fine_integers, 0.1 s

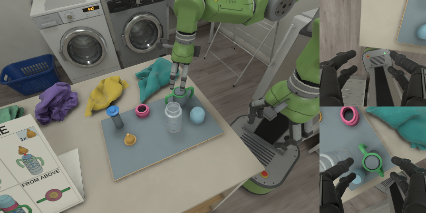R 454 -326 137, 12 -3 -99, -80 -60 -8, 76, tips 18 -46 146, 18 46 147, -18 46 147, -18 -46 147. L 453 1 166, 0 -1 -100, -22 -98 1, 67, tips 18 42 147, 18 -41 147, -18 -41 147, -18 42 147. Base. Camera 802 7 563, -38 -51 -77, -75 66 -7
45387,-32580,13713,-27729,13999,-1943,7558,1842,-4583,14635,1842,4574,14668,-1842,4575,14668,-1842,-4571,14670,45307,116,16557,31107,-3443,40,6707,1842,4158,14669,1843,-4149,14658,-1842,-4149,14658,-1842,4159,14669,0,0,0

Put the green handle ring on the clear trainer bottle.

46444,-32074,13031,-30150,8329,-2105,7615,1842,-4664,14700,1842,4637,14653,-1842,4638,14653,-1842,-4634,14654,45299,119,16563,31101,-3443,52,6802,1842,4145,14671,1842,-4172,14661,-1842,-4172,14661,-1842,4170,14661,-11,12,0
